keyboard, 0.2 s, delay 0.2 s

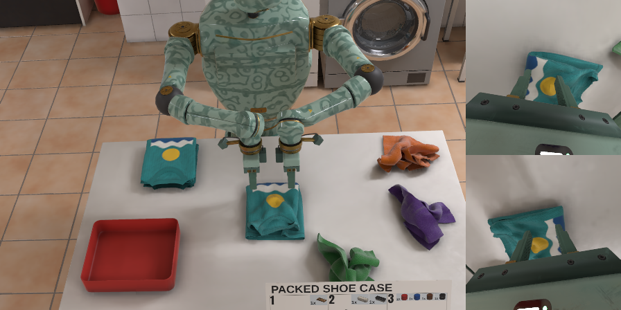R -41 1367 1258, 0 99 -12, 1 12 99, 46. L 75 1372 1259, -1 99 -11, -1 -11 -99, 46. Base. Camera 1455, -5 71 71, 100 8 0

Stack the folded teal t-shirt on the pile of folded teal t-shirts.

R> d1 f12 w1 L> f12 w2
